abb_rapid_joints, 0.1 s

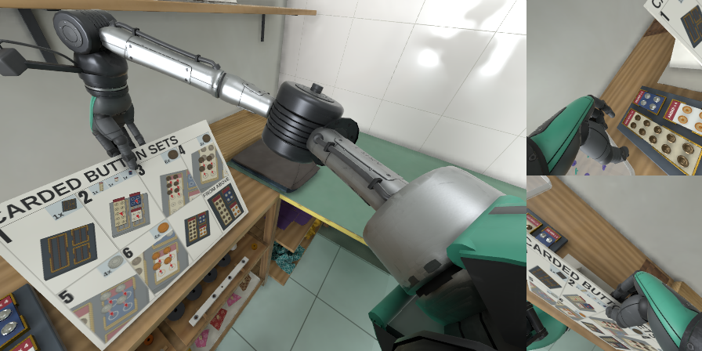R joints 98 11 -72 62 82 -98 25, 548 -8 243, -47 -17 -86, 77 39 -50, 2, tips 15 37 125, 21 53 126, 5 53 125, -12 53 120, -27 50 109. L joints -22 54 42 134 64 -80 11, 384 380 161, 1 0 -100, -100 10 -1, 40, tips 15 -9 125, 15 -84 125, 7 -43 74, -10 -40 66, -21 -39 60. Torso joints 248. Base. Head -32 34. Camera 128 -47 510, 63 -44 -64, -53 -85 6
T_ROB_R: MoveAbsJ [97.5,11.3,-72.5,61.7,81.7,-98.2,24.6], vmax, fine, tool0;
T_ROB_R: g_MoveTo 1.7;
T_ROB_R: Set_thumb [15.2,36.5,124.5];
T_ROB_R: Set_index [20.8,53.3,126.0];
T_ROB_R: Set_middle [4.9,53.3,125.1];
T_ROB_R: Set_ring [-12.0,52.7,120.0];
T_ROB_R: Set_little [-27.5,50.1,109.0];
T_ROB_L: MoveAbsJ [-21.7,53.6,42.2,133.8,63.6,-80.0,10.9], vmax, fine, tool0;
T_ROB_L: g_MoveTo 39.6;
T_ROB_L: Set_thumb [15.2,-9.3,124.6];
T_ROB_L: Set_index [15.2,-84.4,125.2];
T_ROB_L: Set_middle [6.6,-43.4,74.0];
T_ROB_L: Set_ring [-9.8,-40.4,65.8];
T_ROB_L: Set_little [-20.9,-39.1,59.8];
Set_torso [247.6];
Set_base [0.0,0.0,0.0];
Set_head [-32.0,34.0];

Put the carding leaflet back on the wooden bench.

T_ROB_R: MoveAbsJ [97.5,11.3,-72.5,61.6,81.7,-98.1,24.6], vmax, fine, tool0;
T_ROB_R: g_MoveTo 5.2;
T_ROB_R: Set_thumb [15.2,35.0,123.5];
T_ROB_R: Set_index [20.8,58.3,126.1];
T_ROB_R: Set_middle [4.9,57.8,125.1];
T_ROB_R: Set_ring [-12.0,57.3,120.5];
T_ROB_R: Set_little [-27.5,55.6,109.0];
T_ROB_L: g_MoveTo 40.0;
T_ROB_L: Set_thumb [15.3,-9.6,124.3];
T_ROB_L: Set_index [15.2,-84.7,125.3];
T_ROB_L: Set_middle [6.6,-43.4,74.1];
T_ROB_L: Set_ring [-9.8,-40.4,66.2];
T_ROB_L: Set_little [-20.6,-39.1,60.0];
